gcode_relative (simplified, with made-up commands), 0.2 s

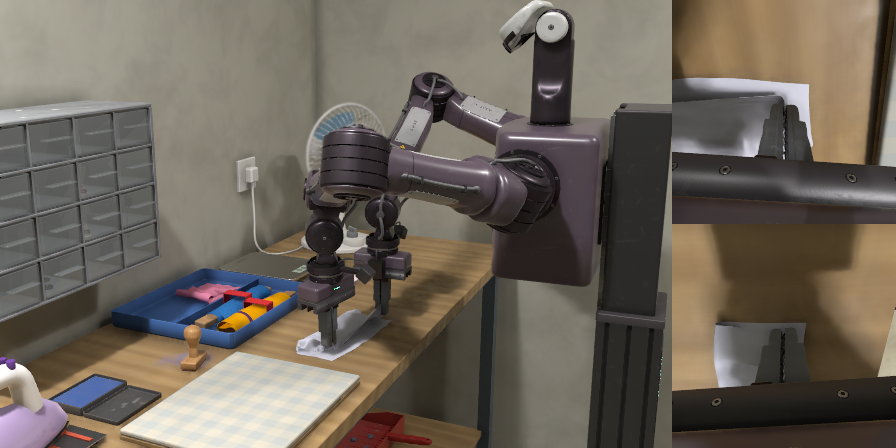R 370 20 848, 0 0 -100, -100 0 0, 2. L 402 220 851, -1 -5 -100, 26 96 -5, 2. Base. Camera -156 1450 1405, 39 -89 -24, -92 -40 -1

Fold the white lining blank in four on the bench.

T1 G91 G1 X0.0 Y0.4 Z-3.6 A0.0 B0.0 C0.0 S0.0
T2 G91 G1 X0.0 Y0.8 Z-2.8 A0.0 B0.0 C0.0 S2.9
